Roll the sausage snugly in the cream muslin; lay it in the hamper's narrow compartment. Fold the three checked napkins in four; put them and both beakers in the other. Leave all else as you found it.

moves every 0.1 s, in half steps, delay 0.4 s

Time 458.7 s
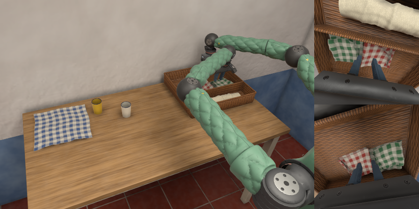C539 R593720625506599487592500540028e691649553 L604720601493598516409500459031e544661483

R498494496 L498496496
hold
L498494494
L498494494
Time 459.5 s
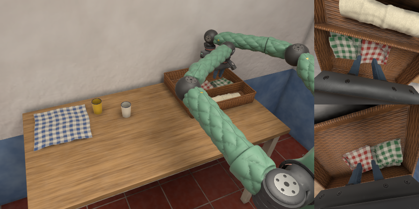C539 R592718624506599487592500540028e690649553 L603718601493598516409500459031e543660482

R500492496501494502500 L486492482498508501500
R501488493501486502503 L470488465496516502500
R502484488501480502500 L455484449497522503500
R503484486502476504500 L447484440497528503500e447502466
R507484484502474506500 L444484437494532502500e445502462
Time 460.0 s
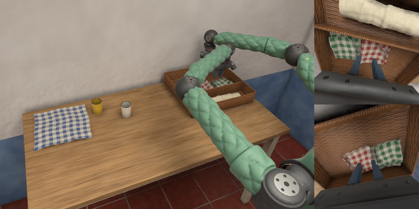C539 R592718624506599487592500540028e690649553 L603718601493598516408500460031e542660481

R508486484502474504500 L443486441494532502503e447508461
R508490482502474504500 L448490446494532502500e453512463
R506494478502472504500 L445494451494532502500e458512467
R507496475502468504500 L446496453494534502500e461516468
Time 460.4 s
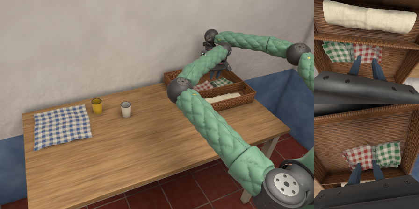C539 R593716623505599488584502554031e694647553 L593715590493599515403497477031e528658472

R509498470502466504500 L447498455494534502500e463516468
R509498464502466504500 L448500457494534502500e466518469
R510496461502466504503 L450498458494534502500e468518470
R510498457502466504500 L450500458494534500500e471516471
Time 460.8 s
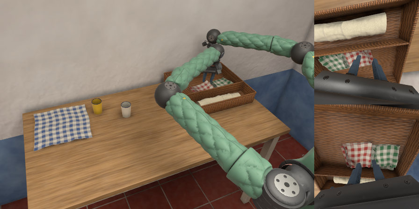C539 R595714619504599491571504570031e699645554 L581714579495599513400494502034e516658463

R512498456499468503500 L452500461494534500500
R513498453499466503500 L453500463494534502500
R511500452502466504500e512508504 L453500463494534502500
R511500452502466504500e512504502 L455500464494534500500
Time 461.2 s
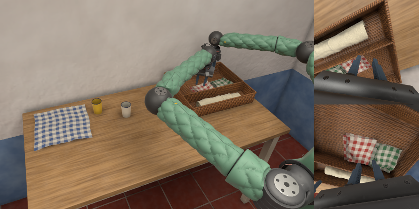C539 R596715611504600493550504586032e707644554 L570714570496599510404493528034e508659454

R510500451502466504500 L458498465496534500500
R510500451501466502500 L458500467496534500500
R508500451501468502500 L460500471496532502500
R505500450501468502500 L463502472496534502500e485512480
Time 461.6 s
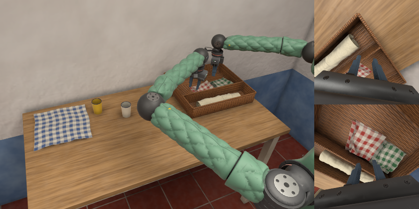C539 R599715602503600495527504596034e714643554 L560715563497600507414494551034e501660446

R507502448503468501500 L462502470496534500500e485512480
R505502444503468503500 L464502471497534499500e486516482
R505502444503470503500 L465504473497534499500e490514487
R505502448501472502500 L469504478496532500500
